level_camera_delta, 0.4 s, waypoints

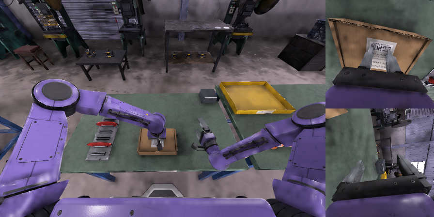R 218 572 343, -18 19 97, -4 -98 19, 94. L -31 627 274, 0 100 3, -100 0 -1, 38. Base. Head 0 50. Camera 708, 0 77 64, 100 0 0

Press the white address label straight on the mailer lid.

R499501500500500500500 L500490492500500500500 B500500500 E501500
